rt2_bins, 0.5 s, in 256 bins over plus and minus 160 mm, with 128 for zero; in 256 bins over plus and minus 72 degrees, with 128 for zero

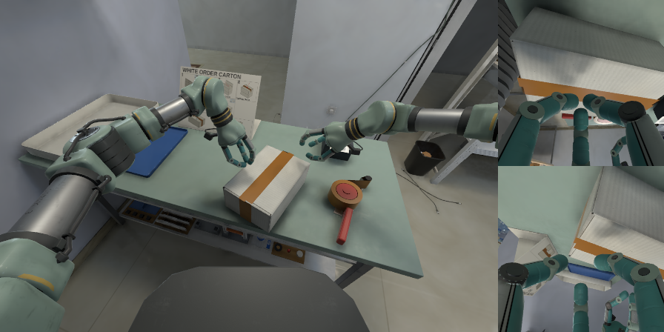R 627 -207 186, 38 57 -73, -75 66 12, 36, tips 0 -26 146, 22 13 147, -23 13 146. L 568 8 178, -16 -41 -90, 97 9 -22, 7, tips 0 11 147, 11 -6 146, -10 -6 146. Base. Head 0 46. Camera 108 -2 633, 69 0 -72, 0 -100 0

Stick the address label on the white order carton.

0 165 126 137 120 82 126 191 128 128 128 128 128 128 128 128 128 128 128 128 128 128 128 241 128 128 128 128 128 128 128 128 128 128 128 128 128 128
